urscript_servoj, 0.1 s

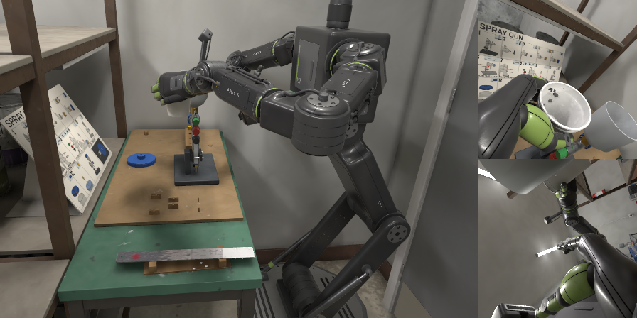R joints 64 54 -124 131 54 70 131, 245 -75 346, -21 31 93, 63 77 -12, 96, tips 15 -12 123, 23 105 124, 6 107 125, -10 40 66, -21 39 59. L joints 73 53 -73 117 79 -28 79, 469 20 318, -15 -89 -43, -99 16 2, 67, tips 15 -9 124, 20 -92 126, 4 -91 125, -12 -90 122, -27 -86 109. Torso joints 454. Base. Camera 477 998 534, -17 -90 -40, -98 17 4
servoj([1.1160, 0.9384, -2.1571, 2.2824, 0.9491, 1.2284, 2.2878]) # right
rq_move(0) # right
set_thumb([0.015, -0.012, 0.123]) # right
set_index([0.023, 0.105, 0.124]) # right
set_middle([0.006, 0.107, 0.125]) # right
set_ring([-0.010, 0.040, 0.066]) # right
set_little([-0.021, 0.039, 0.059]) # right
servoj([1.2741, 0.9305, -1.2799, 2.0356, 1.3773, -0.4857, 1.3738]) # left
rq_move(77) # left
set_thumb([0.015, -0.009, 0.124]) # left
set_index([0.020, -0.092, 0.126]) # left
set_middle([0.004, -0.091, 0.125]) # left
set_ring([-0.012, -0.090, 0.122]) # left
set_little([-0.027, -0.086, 0.109]) # left
set_torso([0.454])
set_base([0.000, 0.000, 0.0000])

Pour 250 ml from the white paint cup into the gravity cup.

set_index([0.024, 0.105, 0.124]) # right
set_middle([0.005, 0.107, 0.125]) # right
set_little([-0.022, 0.039, 0.059]) # right
servoj([1.1765, 0.9689, -1.2645, 2.0053, 1.1588, -0.4416, 1.5294]) # left
rq_move(116) # left
set_thumb([0.017, -0.043, 0.117]) # left
set_index([0.020, -0.076, 0.126]) # left
set_middle([0.004, -0.077, 0.124]) # left
set_ring([-0.012, -0.087, 0.122]) # left
set_base([0.000, 0.000, 0.0003])
